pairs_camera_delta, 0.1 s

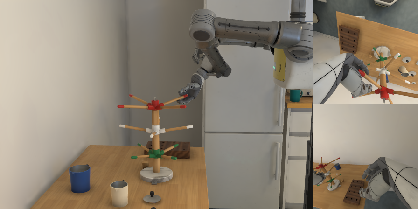R 260 -250 2057, -11 88 -47, -98 -2 19, 30, tips 15 28 134, 25 73 136, 7 74 135, -11 43 72. L 112 -37 1677, -77 35 -54, 9 -77 -63, 30, tips 15 -27 134, 25 -73 135, 7 -73 135, -11 -43 68. Base. Camera 647, -2 -98 -19

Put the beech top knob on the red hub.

R: position x=+0 y=+0 z=+0 rotation rx=+0.1 ry=+0.0 rz=+0.0 | L: position x=+1 y=+0 z=+1 thumb thumb_x=+0 thumb_y=-1 thumb_z=+0 index index_x=+0 index_y=+0 index_z=+0 middle middle_x=+0 middle_y=+0 middle_z=-1 ring ring_x=+0 ring_y=+0 ring_z=+2 | base forward=+0 left=+0 turn_left=+0.0
